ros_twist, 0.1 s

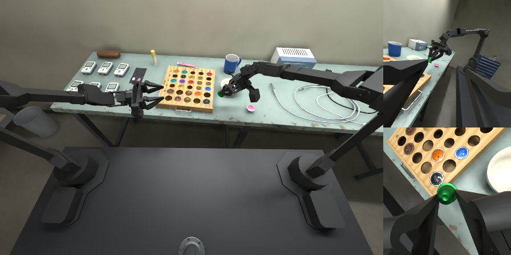R 414 -145 963, 23 47 -85, 80 -59 -12, 27. L 307 128 1058, 15 -99 4, -99 -15 8, 62. Camera -137 1 1493, 55 1 -84, 1 -100 0

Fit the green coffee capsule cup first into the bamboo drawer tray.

right_twist: {linear: {x: -0.002, y: 0.061, z: 0.054}, angular: {x: 0.66, y: -0.18, z: 0.01}}
right_gripper: {position: 0.022}
left_twist: {linear: {x: 0.062, y: -0.039, z: -0.003}, angular: {x: -0.28, y: 0.64, z: 0.03}}
left_gripper: {position: 0.062}
